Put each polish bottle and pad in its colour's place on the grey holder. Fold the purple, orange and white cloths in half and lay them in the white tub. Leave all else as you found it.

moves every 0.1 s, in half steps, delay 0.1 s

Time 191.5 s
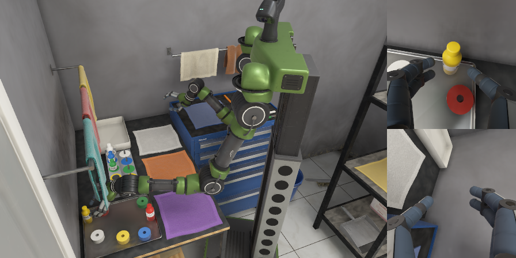C536 R461722623414538534465407514060t500461646i512538647m488538647e570730576 L388761454431565467457500590053t500535645i512465646m488465647e520724464

hold
L496504497500498500500t500499500i500501500m500501500
L487510493t500500501
L479514488t500496500i500503500m500503500
L476514488t500500501i500500501m500501500
L477512489t500496500i500503500m500503500
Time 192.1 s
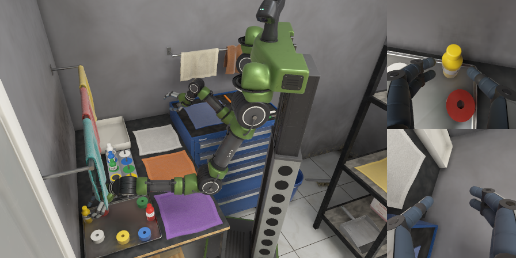C536 R461722623414537534465407514060t500461646i512538647m488538647e570730576 L385763453431565466456500590050t500534645i512466646m488467647e518723464

L482510491t500501500i500501500m500501500
Li500501500m500500499
Lm500499500
hold
hold
Lt500491500i500509500m500508500
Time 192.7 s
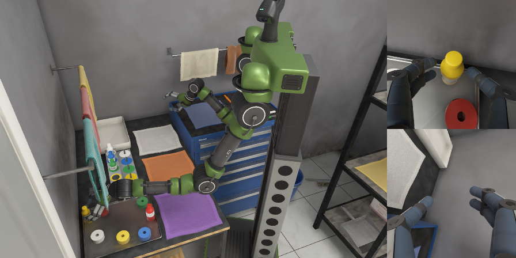C536 R461722623414537534465407514060t500461646i512538647m488538647e570730576 L382764451431565466456500590050t500534646i512467647m488467647e514722463

Lt500488500i500512500m500512500
Lt500497500i500501500m500501500
Lt500495499i500504499m500504499
Lt500491497i500507498m500507498
Lt500485496i500513497m500513497
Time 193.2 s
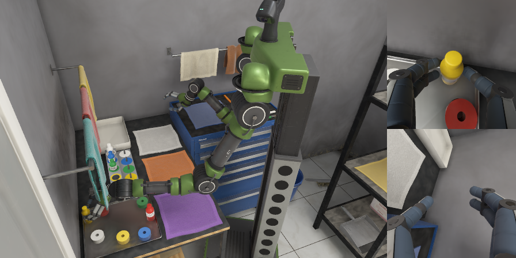C536 R461722623414537534465407514060t500461646i512538647m488538647e570730576 L382765451431565466456500590035t500526645i512474647m488474646e514722463

hold
Li500511497
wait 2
L503490501
L505480502
L509462504
L515452508498502501500
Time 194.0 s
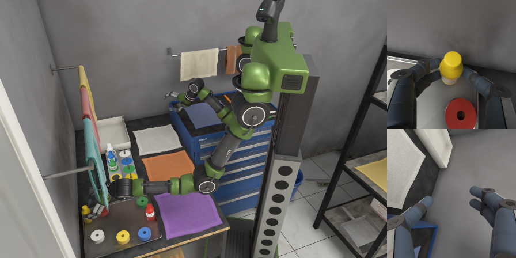C536 R461722623414537534465407514060t500461646i512538647m488538647e570730576 L382763451431565466456500590029t500523645i512477646m488477646e514722463

L531450522498508501500
L550458537500514500500
L571470552500520500500
L581476562500524500500
L582480570500528500500
